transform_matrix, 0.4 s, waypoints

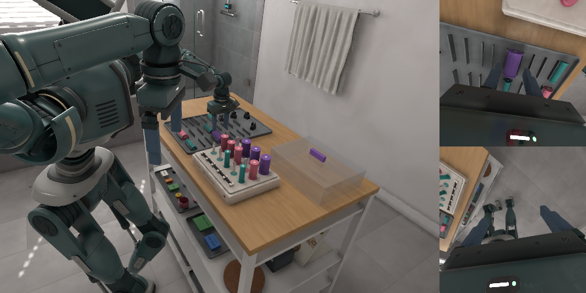R 349 -227 379, 0 0 -100, 0 -100 0, 110. L 353 417 76, 1 -1 -100, -77 -64 0, 45. Base. Camera 518 -667 662, -12 84 -53, 98 18 5
right matrix: 1.000 0.000 0.000 0.349 0.000 -1.000 0.001 -0.227 0.000 -0.001 -1.000 0.379; gripper: 0.110
left matrix: 0.639 -0.769 0.006 0.353 -0.769 -0.639 -0.014 0.417 0.015 0.005 -1.000 0.076; gripper: 0.045
base: 0.000 0.000 0.000

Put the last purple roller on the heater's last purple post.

right matrix: 1.000 0.000 0.000 0.349 0.000 -1.000 0.000 -0.227 0.000 0.000 -1.000 0.379
left matrix: 0.639 -0.769 0.004 0.350 -0.769 -0.639 -0.004 0.425 0.006 0.000 -1.000 0.065
